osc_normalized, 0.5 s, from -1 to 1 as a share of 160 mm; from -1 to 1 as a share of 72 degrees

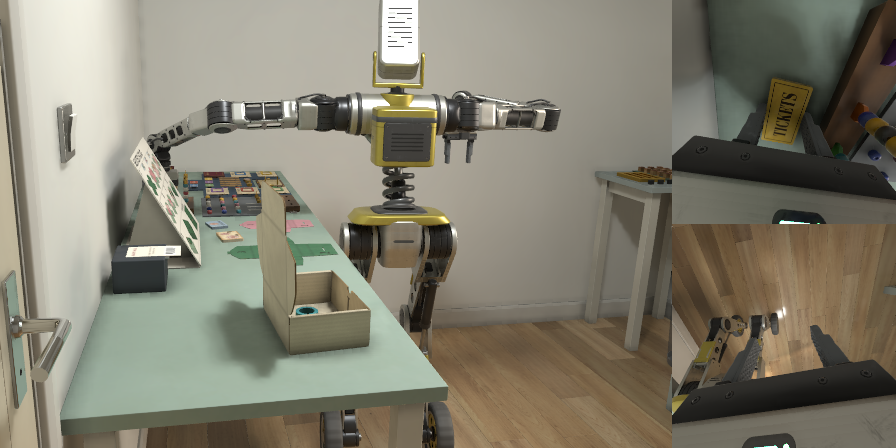R 300 -285 162, 0 0 -100, 17 -99 0, 71. L 213 728 13, 0 0 -100, 7 -100 0, 47. Base. Camera -1913 421 497, 96 -12 -25, -12 -99 3

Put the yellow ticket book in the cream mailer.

[0.000, 0.000, 0.000, 0.000, 0.000, 0.000, -0.29, 0.004, -0.021, 0.679, 0.000, 0.000, 0.000, 0.23, 0.000, 0.000, 0.000]
